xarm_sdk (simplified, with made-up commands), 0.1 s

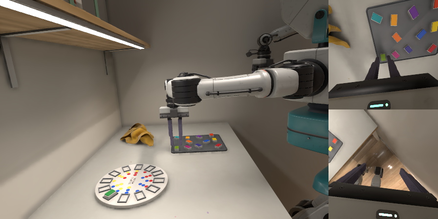R 407 -170 997, 0 0 -100, 0 -100 0, 128. L 464 391 819, -8 6 -99, -60 -80 0, 28. Camera -257 863 1165, 84 -49 -21, -52 -85 -8
right.set_servo_cartesian([407.0, -169.5, 996.8, -180.0, 0.0, -0.1])
right.set_gripper_position(850)
left.set_servo_cartesian([464.3, 390.6, 818.5, 179.9, 5.9, -36.8])
left.set_gripper_position(188)

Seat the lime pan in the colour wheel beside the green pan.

right.set_servo_cartesian([406.9, -169.5, 996.8, -179.9, 0.0, -0.1])
left.set_servo_cartesian([464.3, 390.5, 815.5, 179.9, 5.9, -36.9])
